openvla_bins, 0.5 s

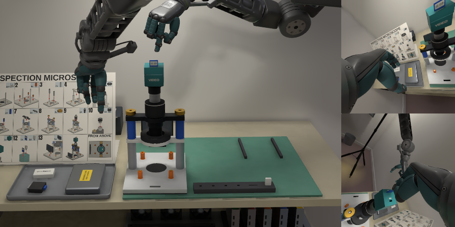R -36 -184 1361, -29 93 23, -53 4 -85, 0, tips 28 45 80, 17 48 125, 6 44 74, -10 40 66. L -192 -27 1260, 1 94 34, 43 31 -85, 65, tips 15 -6 124, 24 -87 126, 6 -87 125, -10 -40 66. Base. Camera 701, -1 -94 -35

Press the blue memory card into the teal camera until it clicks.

124 131 129 112 198 137 0 126 127 129 129 127 128 128 128 128 128 128 128 128 128 128 128 128 128 173 128 128 128 128 128 128 128 128 128 128 128 128 128 128 128
